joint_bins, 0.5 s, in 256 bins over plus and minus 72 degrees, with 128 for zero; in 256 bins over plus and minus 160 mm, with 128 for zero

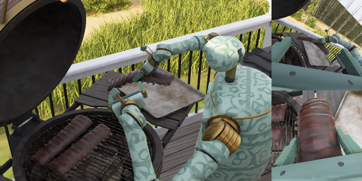R joints 104 77 -99 121 -141 76 35, 503 -367 199, 65 -4 -76, -7 -100 -1, 83. L joints 48 50 -4 126 -92 69 -6, 407 165 435, 38 -92 -8, -85 -38 37, 110. Torso joints 424. Camera 58 1274 1155, 23 -82 -52, -97 -26 -2

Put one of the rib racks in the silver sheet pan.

125 142 131 119 116 140 135 181 128 128 128 128 128 128 128 255 128
